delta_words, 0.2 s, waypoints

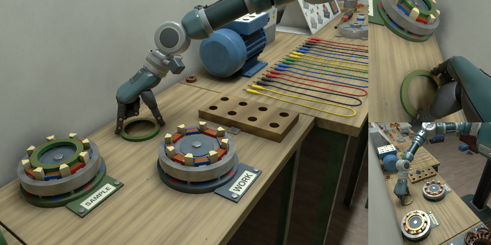R -136 403 669, -1 100 -1, -97 -1 -25, 65, tips 15 -9 124, 15 98 126, 7 44 69, -10 40 62, -21 39 56. Base. Camera 418, -3 51 86, 100 6 0

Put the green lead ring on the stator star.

R right 2 up 21 near 2 tipaway 0 close 15t500513503i500491502m500500497r500501497l501500499 B500500500
